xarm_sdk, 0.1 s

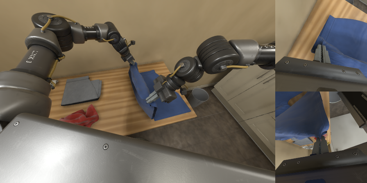R 339 4 1052, -25 55 -80, -91 -41 1, 3. L 699 175 959, 31 -31 -90, -75 -66 -3, 3. Base. Head 12 56. Camera 120 14 1442, 55 12 -83, 21 -98 0
right.set_servo_cartesian([339.1, 4.2, 1051.8, 179.5, 37.2, -66.1])
right.set_gripper_position(27)
left.set_servo_cartesian([698.6, 175.0, 958.9, -178.3, -26.2, -49.1])
left.set_gripper_position(21)
base.move(0.0, 0.0, 0.0)
head.move(12.0, 56.1)

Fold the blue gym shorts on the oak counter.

right.set_servo_cartesian([339.1, 4.4, 1051.8, 179.4, 37.2, -66.1])
right.set_gripper_position(37)
left.set_servo_cartesian([698.6, 175.2, 958.5, -178.3, -26.2, -49.1])
left.set_gripper_position(11)
base.move(0.2, 0.0, 0.0)
head.move(12.1, 55.9)
